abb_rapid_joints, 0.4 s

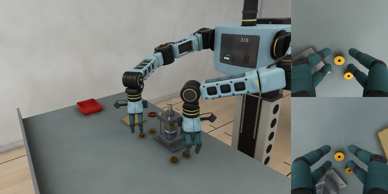R joints 79 12 -87 43 -97 83 -26, 613 -127 50, 0 1 -100, -53 -85 0, 33, tips 19 -25 131, 19 25 131, -19 25 131, -19 -25 131. L joints 85 28 -101 81 -92 76 113, 527 118 43, 0 0 -100, 51 86 0, 34, tips 18 25 131, 19 -25 131, -19 -25 131, -19 25 131. Torso joints 715. Base. Camera 1025 622 530, -49 -79 -37, -83 55 -6
T_ROB_R: MoveAbsJ [79.4,11.5,-87.3,43.1,-97.3,82.6,-26.1], vmax, fine, tool0;
T_ROB_R: g_MoveTo 33.3;
T_ROB_R: Set_thumb [18.7,-24.8,130.8];
T_ROB_R: Set_index [18.6,24.7,131.2];
T_ROB_R: Set_middle [-18.6,24.6,131.3];
T_ROB_R: Set_ring [-18.6,-24.5,130.9];
T_ROB_L: MoveAbsJ [85.4,27.6,-101.0,80.6,-92.2,76.3,113.2], vmax, fine, tool0;
T_ROB_L: g_MoveTo 33.9;
T_ROB_L: Set_thumb [18.2,25.4,130.9];
T_ROB_L: Set_index [18.6,-24.7,131.2];
T_ROB_L: Set_middle [-18.6,-25.1,131.0];
T_ROB_L: Set_ring [-18.6,24.8,131.0];
Set_torso [715.3];
Set_base [0.0,0.0,0.0];

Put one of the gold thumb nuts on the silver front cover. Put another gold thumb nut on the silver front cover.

T_ROB_R: MoveAbsJ [78.7,11.3,-87.6,42.8,-97.6,81.6,-27.3], vmax, fine, tool0;
T_ROB_R: g_MoveTo 34.0;
T_ROB_R: Set_thumb [18.7,-25.7,130.9];
T_ROB_R: Set_index [18.6,25.1,130.5];
T_ROB_R: Set_middle [-18.6,25.2,131.4];
T_ROB_R: Set_ring [-18.6,-24.8,130.5];
T_ROB_L: MoveAbsJ [85.4,27.6,-101.0,80.5,-92.2,76.3,113.1], vmax, fine, tool0;
T_ROB_L: Set_index [18.6,-24.8,131.1];
T_ROB_L: Set_middle [-18.6,-24.6,131.3];
T_ROB_L: Set_ring [-18.6,24.6,131.0];
Set_base [-0.1,0.0,0.0];
